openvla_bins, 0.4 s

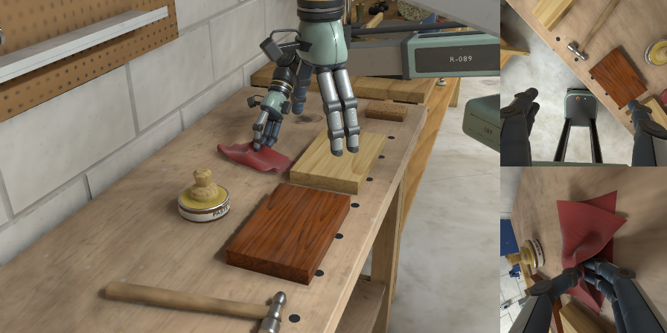R 22 -51 1348, -34 92 -19, 41 33 85, 0, tips 0 -6 146, 12 6 147, -12 6 147. L 97 -62 746, 5 88 47, -34 -43 84, 126, tips 0 75 145, 12 -74 147, -12 -74 147. Camera 615, -5 -88 -47

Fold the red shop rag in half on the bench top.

124 130 124 128 128 128 0 128 128 128 128 128 128 128 128 128 128 128 128 128 128 128 255 128 128 128 128 128 128 128 128 128
